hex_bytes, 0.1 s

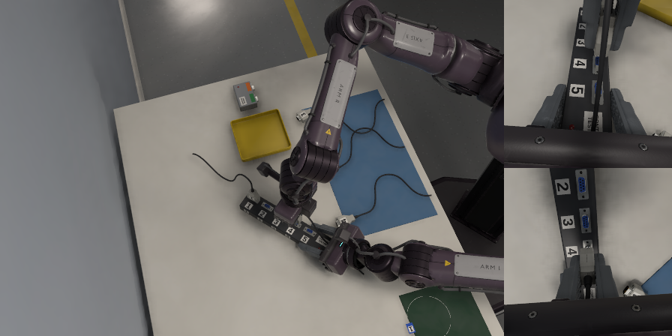R 26 1166 478, 0 100 -1, 56 1 83, 14. L 61 1214 442, -71 51 48, 56 0 83, 50. Camera 1236, -6 88 46, 100 7 0

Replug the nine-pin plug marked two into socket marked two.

8088007FB8007FF7B8FF68018037FC800800800A35
